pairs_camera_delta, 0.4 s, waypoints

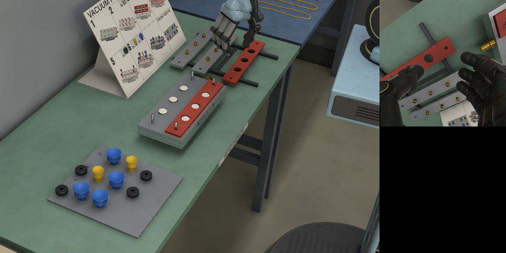R 146 -266 1988, -10 80 59, -85 23 -47, 61, tips 0 -46 176, 30 39 178, 0 39 178, -30 38 178. Base. Camera 1144, 5 -78 -62

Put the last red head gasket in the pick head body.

position x=+30 y=-33 z=+51 rotation rx=-1.3 ry=+23.9 rz=+17.1 grip=-2 thumb thumb_x=+0 thumb_y=+4 thumb_z=+0 index index_x=+0 index_y=+2 index_z=+0 middle middle_x=+0 middle_y=+2 middle_z=+0 ring ring_x=+0 ring_y=+2 ring_z=+0 | base forward=+0 left=+0 turn_left=+0.0
